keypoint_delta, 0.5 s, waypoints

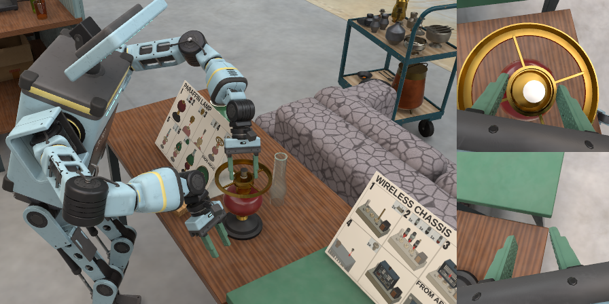R -8 1072 1007, 42 85 -32, -59 -1 -81, 46. L 64 1034 1285, 6 86 -50, -99 0 -12, 67. Base. Camera 1257, 1 59 81, 100 -1 0

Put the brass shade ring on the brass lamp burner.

R500500500 L499511500514500502489499499 B500500500
